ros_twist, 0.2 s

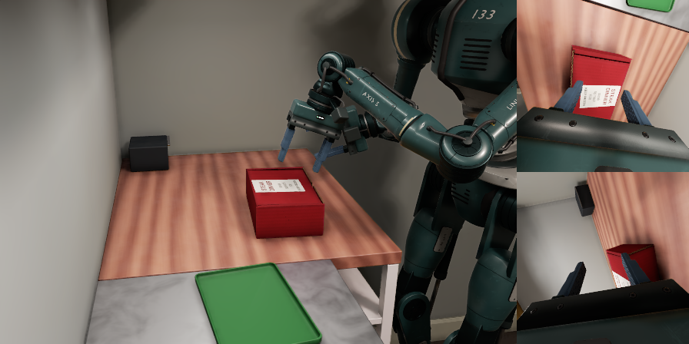R 376 -178 139, 84 -42 -34, -31 16 -94, 65. L 498 -8 157, 32 -9 -94, 91 -25 33, 70. Base. Camera 945 931 508, -33 -88 -34, -94 35 0

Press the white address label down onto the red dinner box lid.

right_twist: {linear: {x: -0.009, y: -0.009, z: 0.012}, angular: {x: 0.00, y: 0.02, z: 0.00}}
right_gripper: {position: 0.070}
left_twist: {linear: {x: -0.016, y: 0.126, z: 0.066}, angular: {x: 0.00, y: 0.00, z: 0.00}}
left_gripper: {position: 0.070}
cmd_vel: {linear: {x: 0.000, y: 0.000}, angular: {z: 0.00}}
